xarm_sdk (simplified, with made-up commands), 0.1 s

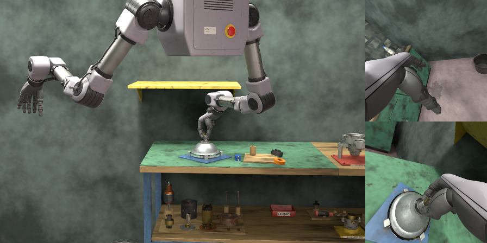R 455 -361 111, 3 -2 -100, 99 10 3, 14, tips 15 32 124, 22 61 125, 5 61 125, -12 43 55, -28 40 51. L 593 425 273, 0 0 -100, -100 0 0, 96, tips 15 12 123, 26 -105 124, 5 -106 125, -16 -106 122, -40 -102 103. Base. Camera -1390 1046 530, 81 -56 -15, -57 -82 0
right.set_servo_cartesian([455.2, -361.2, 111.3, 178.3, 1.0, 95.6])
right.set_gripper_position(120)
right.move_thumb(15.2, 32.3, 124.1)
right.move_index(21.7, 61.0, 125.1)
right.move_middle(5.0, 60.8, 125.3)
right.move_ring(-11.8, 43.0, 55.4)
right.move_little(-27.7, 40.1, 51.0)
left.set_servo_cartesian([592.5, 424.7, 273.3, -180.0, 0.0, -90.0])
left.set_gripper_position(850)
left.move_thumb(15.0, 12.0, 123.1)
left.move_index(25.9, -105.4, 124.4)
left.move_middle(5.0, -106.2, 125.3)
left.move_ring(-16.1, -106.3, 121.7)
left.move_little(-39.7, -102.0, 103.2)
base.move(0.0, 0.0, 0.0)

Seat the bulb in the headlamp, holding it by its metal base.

right.set_servo_cartesian([454.5, -361.3, 108.5, 178.3, 1.0, 95.6])
right.set_gripper_position(0)
right.move_thumb(17.3, 52.3, 116.9)
right.move_index(20.7, 49.4, 121.2)
right.move_middle(5.0, 51.0, 120.9)
right.move_ring(-11.6, 42.2, 56.1)
right.move_little(-27.5, 40.2, 50.9)
left.set_servo_cartesian([592.5, 424.8, 273.3, -180.0, 0.0, -90.0])
base.move(-0.1, 0.2, 0.0)
